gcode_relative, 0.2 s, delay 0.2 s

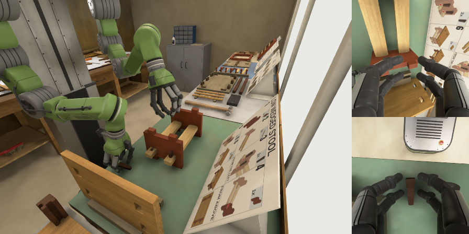R 361 -141 18, -15 -2 -99, -9 100 -1, 26, tips 19 -21 146, 18 21 146, -18 21 146, -18 -21 146. L 512 5 208, 37 -17 -91, 93 0 37, 26, tips 18 21 146, 18 -21 146, -18 -21 147, -18 21 147. Base. Camera 774 -409 485, -43 74 -52, 88 48 -4

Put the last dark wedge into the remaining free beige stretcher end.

T1 G91 G1 X15.3 Y1.5 Z-1.2 A0.3 B-2.5 C0.0 S26.0
T2 G91 G1 X0.0 Y0.0 Z0.0 A0.0 B0.0 C0.0 S26.1
